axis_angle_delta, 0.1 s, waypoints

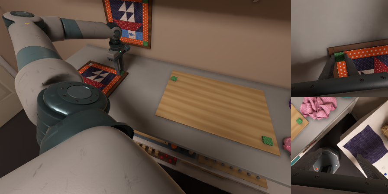R 452 -365 274, 0 0 -100, -32 -95 0, 128. L 382 698 36, -1 0 -100, -89 -45 1, 34. Base. Head 52 50. Camera 100 62 581, 39 51 -77, 79 -61 0

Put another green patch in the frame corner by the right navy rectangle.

left position: -0.2 0.0 -0.4; gripper: 2.7
base: 0.0 0.0 0.0
head: -0.7 -0.2
